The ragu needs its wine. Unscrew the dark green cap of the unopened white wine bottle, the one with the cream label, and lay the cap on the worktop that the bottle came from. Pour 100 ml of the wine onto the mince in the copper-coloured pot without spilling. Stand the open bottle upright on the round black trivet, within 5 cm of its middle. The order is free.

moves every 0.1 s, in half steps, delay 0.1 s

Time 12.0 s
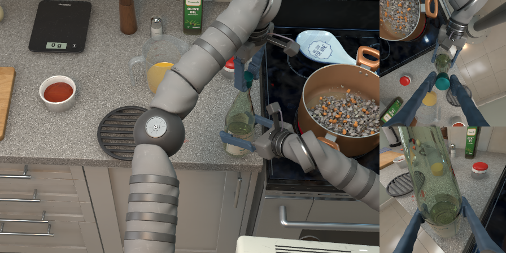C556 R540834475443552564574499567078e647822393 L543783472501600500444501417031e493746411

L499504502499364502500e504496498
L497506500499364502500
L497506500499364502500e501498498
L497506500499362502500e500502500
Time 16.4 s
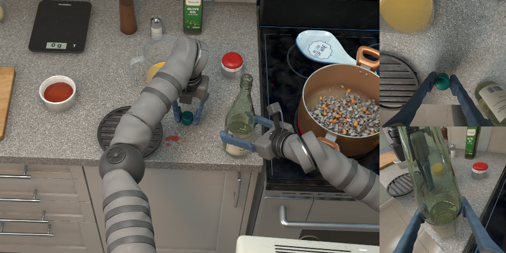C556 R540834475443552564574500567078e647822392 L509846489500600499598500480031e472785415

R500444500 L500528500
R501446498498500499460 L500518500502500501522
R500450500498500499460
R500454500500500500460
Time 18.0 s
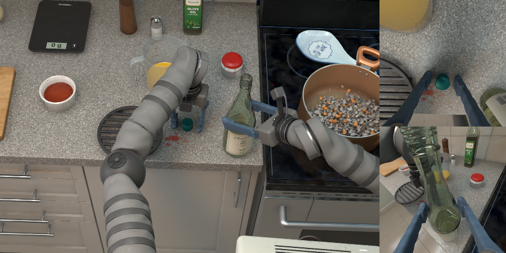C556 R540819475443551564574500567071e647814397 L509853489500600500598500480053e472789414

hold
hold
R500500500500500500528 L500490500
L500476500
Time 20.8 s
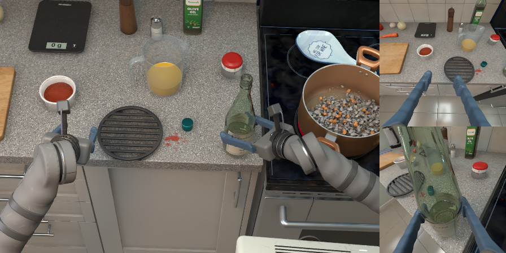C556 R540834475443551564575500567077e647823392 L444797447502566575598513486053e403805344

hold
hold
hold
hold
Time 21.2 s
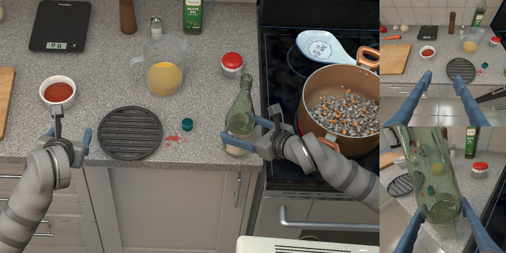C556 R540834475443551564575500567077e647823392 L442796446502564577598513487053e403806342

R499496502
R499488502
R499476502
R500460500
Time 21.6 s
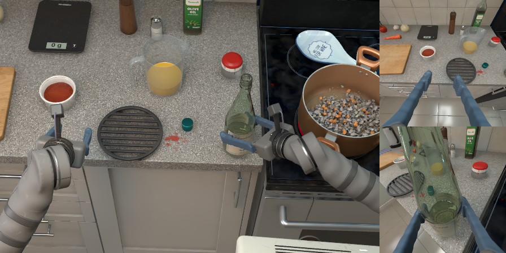C556 R540834475443551564575500567077e647823392 L442796446502564576598513487053e403806342

R500444500
R501436498
R501438498
R501444498
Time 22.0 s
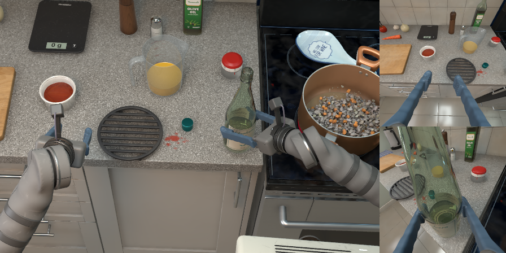C556 R540828475443552564575500567077e647819394 L442796446502564576598513487053e403806342

R501458498
R500470500
hold
hold
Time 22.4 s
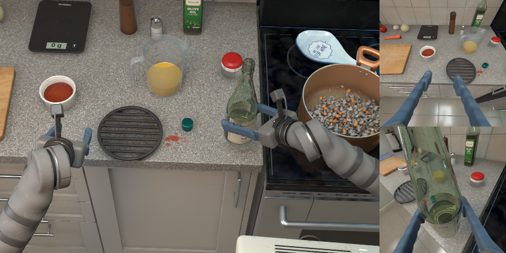C556 R540820475443551564575500567077e647815396 L442796446502564576598513487053e403806343

hold
hold
R502494497499500502500
R505490493495500504500
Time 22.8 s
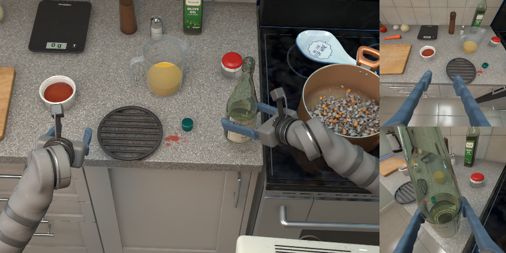C556 R540819475443551564575500567077e647815397 L442796446502564576598513487053e403806343

R509484491491500509500
R512478487488500513500
R517472483484500518500
R522466479481498523500
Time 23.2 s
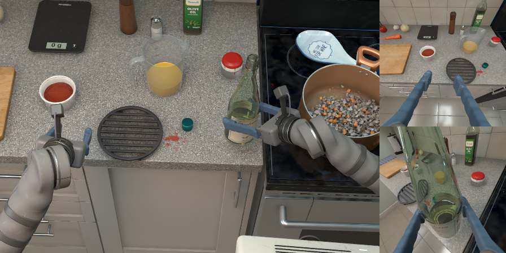C556 R541818474441552562574506566077e648815396 L442796446502564576598513487053e403806342

R525462476476498527500
R526460474472498532500
R527460473470500532500
R528460471470500532500
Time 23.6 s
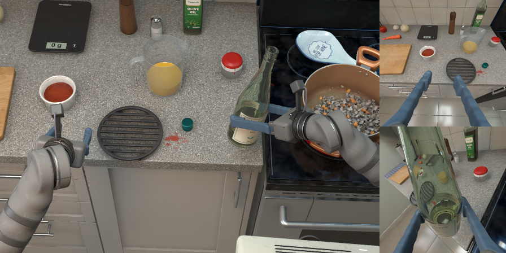C556 R545812470432550554571526565077e652816393 L442796446502564576598513487053e403806342

R528462471470498532500
R530464472471498533500
R530468472471498533500
R530470472470500532500
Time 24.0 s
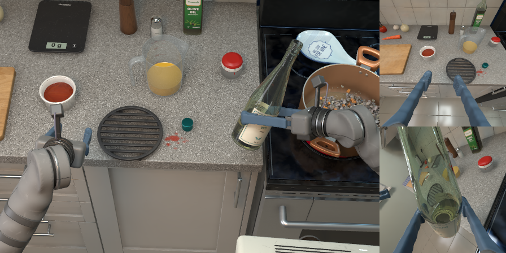C556 R550806465423544545563551558077e656819389 L442796446502564576598513487053e403806342

R528474471470500532500
R528476471470498532500
R527480473470498532500
R529484474471498531500
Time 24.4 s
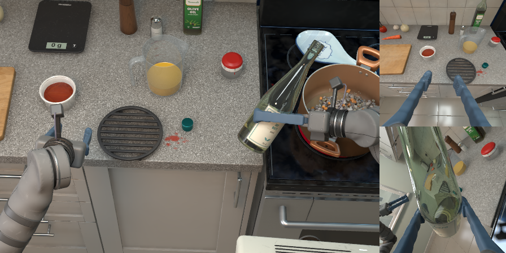C556 R555802461415536538551572548077e659823384 L442796446502564576598513487053e403806342

R529488474471498531500
R529490474472500529500
R526490474472500529500
R524492477474500526500
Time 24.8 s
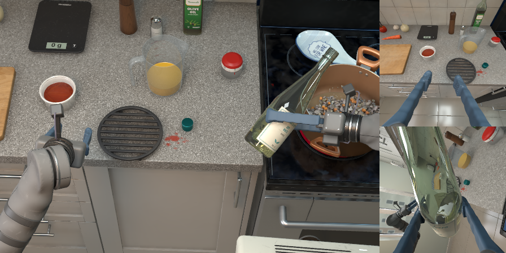C556 R559800456408525531536587534077e660829378 L442796446502564576598513487053e403806342

R522494479475498524500
R520496482479498522500
R517498483480500520500
R516498484482500519500
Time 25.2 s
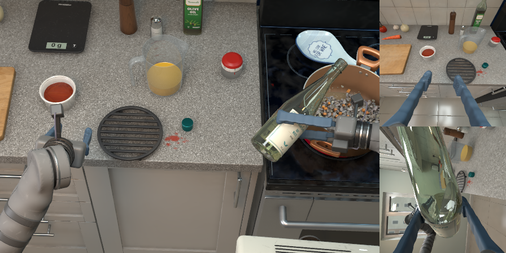C556 R563799453405515528522595521077e660834373 L442796446502564576598513487053e403806342

R516498484483500517500
R515496486487500515500
R511498488488500513500
R509498491490500510500
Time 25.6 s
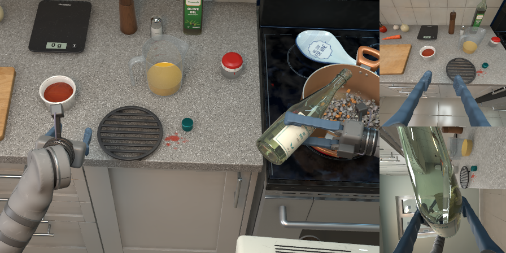C556 R566799450404508527511599510077e660838368 L442796446502564576598513487053e403806342

R506498492493500507500
hold
R502498497499500502500
hold
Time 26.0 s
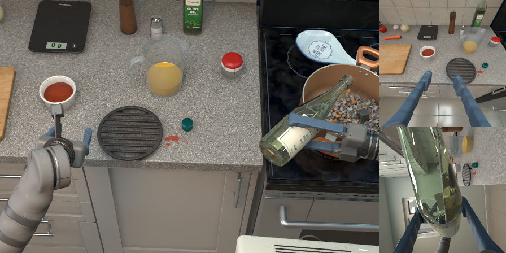C556 R567799449404504527506600505077e659840366 L442796446502564576598513487053e403806342

hold
hold
hold
hold
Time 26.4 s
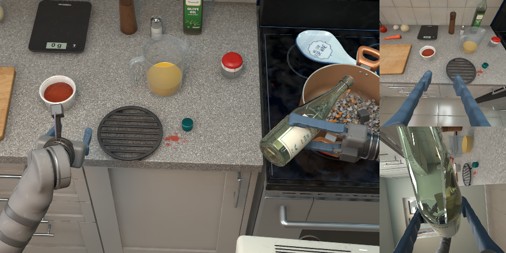C556 R568799449404504527505600505077e659840366 L442796446502564576598513487053e403806343

hold
hold
hold
hold
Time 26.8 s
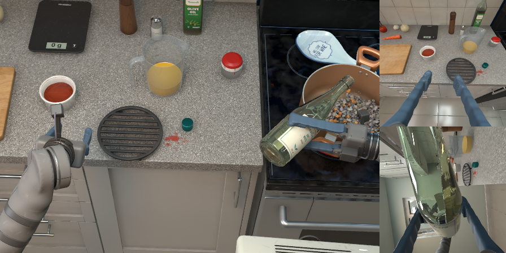C556 R568799449404504527505600505077e659840366 L442796446502564576598513487053e403806343

hold
hold
hold
hold
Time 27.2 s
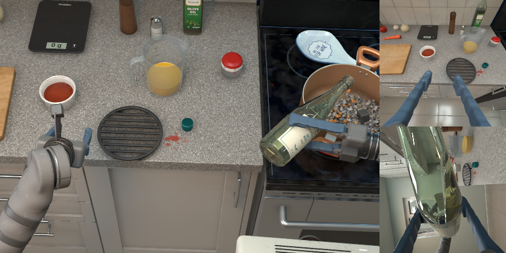C556 R568799449404504527505600505077e659840366 L442796446502564576598513487053e403806343

hold
hold
hold
hold
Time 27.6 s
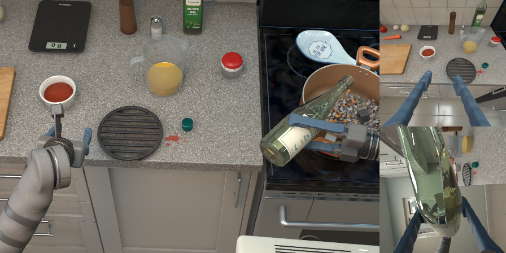C556 R568799449404504527505600505077e659840366 L442796446502564576598513487053e403806343

hold
hold
hold
hold
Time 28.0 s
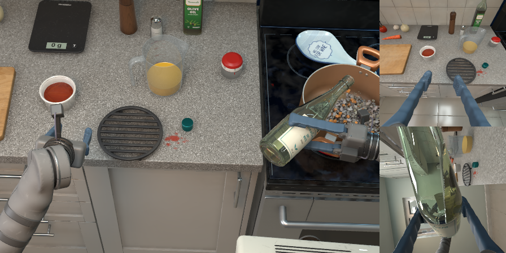C556 R568799449404504527505600505077e659840366 L442796446502564576598513487053e403806343

hold
hold
hold
hold
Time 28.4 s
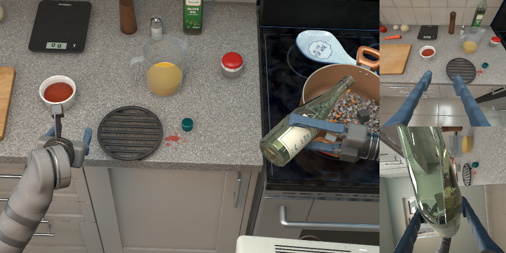C556 R568799449404504527505600505077e659840366 L442796446502564576598513487053e403806343

hold
hold
hold
hold
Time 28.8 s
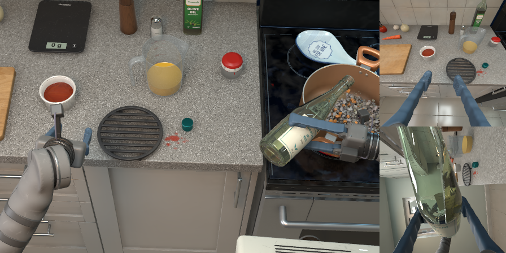C556 R568799449404504527505600505077e659840366 L442796446502564576598513487053e403806343

hold
hold
hold
hold
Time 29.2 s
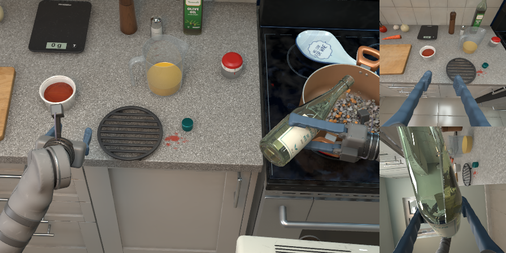C556 R568799449404504527505600505077e659840366 L442796446502564576598513487053e403806343

hold
hold
hold
hold
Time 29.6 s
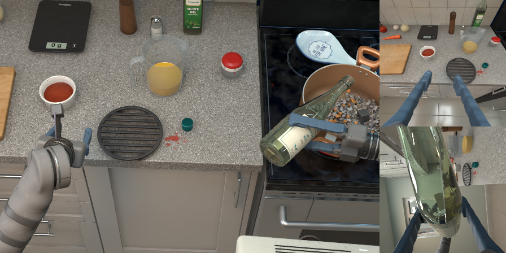C556 R568799449404504527505600505077e659840366 L442796446502564576598513487053e403806343

hold
hold
hold
hold
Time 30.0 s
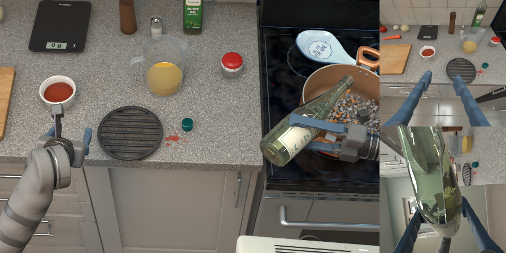C556 R568799449404504527505600505077e659840366 L442796446502564576598513487053e403806343

hold
hold
hold
hold
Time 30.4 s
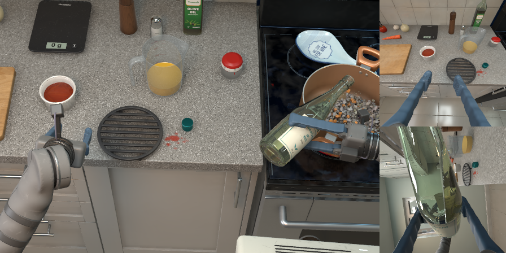C556 R568799449404504527505600505077e659840366 L442796446502564576598513487053e403806343

hold
hold
R501496498498500503500
R501496498493500507500
